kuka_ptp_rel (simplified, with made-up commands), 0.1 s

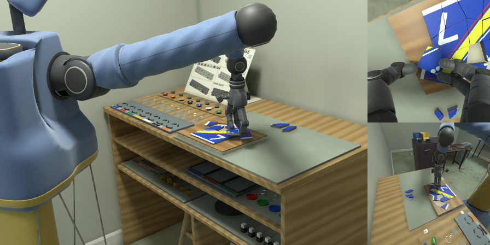R joints -7 107 -1 123 -74 10 89, 504 -598 923, 0 1 -100, 80 60 0, 41, tips 0 -34 159, 15 30 160, -15 30 160. Torso joints 630. Base. Camera -1140 -1144 1579, 85 40 -33, 41 -91 -7

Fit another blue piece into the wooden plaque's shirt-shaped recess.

PTP_REL {A1 -2.15, A2 2.20, A3 0.55, A4 0.05, A5 2.71, A6 0.56, A7 -1.39}
GRIP(26.6)
